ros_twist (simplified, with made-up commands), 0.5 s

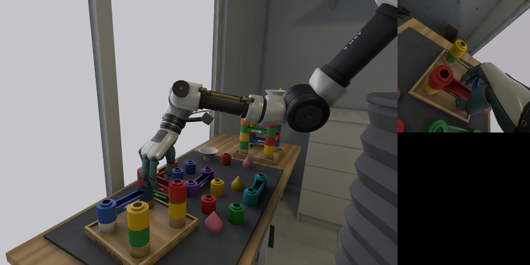R 514 -289 119, -1 0 -100, 62 79 0, 26, tips 15 28 124, 24 68 125, 6 68 125, -10 43 56, -22 42 51. Base. Camera 433 265 410, -3 -96 -27, -100 2 2

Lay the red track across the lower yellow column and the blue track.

twist: {linear: {x: 0.000, y: 0.000, z: -0.012}, angular: {x: 0.00, y: 0.00, z: 0.00}}
gripper: {position: 0.012}
thumb: {thumb_x: -0.005, thumb_y: -0.044, thumb_z: 0.014}
index: {index_x: 0.003, index_y: 0.020, index_z: 0.006}
middle: {middle_x: 0.001, middle_y: 0.018, middle_z: 0.007}
ring: {ring_x: 0.000, ring_y: 0.000, ring_z: 0.000}
little: {little_x: 0.000, little_y: 0.000, little_z: 0.000}
cmd_vel: {linear: {x: 0.000, y: 0.000}, angular: {z: 0.000}}
